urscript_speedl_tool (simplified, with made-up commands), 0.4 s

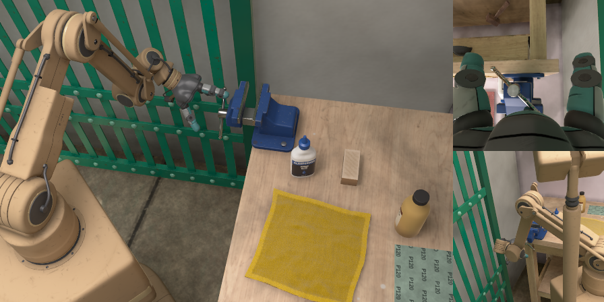R -158 1212 965, 73 64 -22, 56 -39 73, 133, tips 0 -80 120, 70 40 120, -71 41 119. Camera 2125, -7 83 55, 100 9 0

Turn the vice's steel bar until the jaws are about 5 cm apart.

speedl(in_tool([0.024, 0.009, 0.008, -0.04, 0.03, -0.03]), a=5)
rq_move(0)
set_thumb([0.000, 0.000, 0.000])
set_index([0.000, 0.000, 0.000])
set_middle([0.000, 0.000, 0.000])
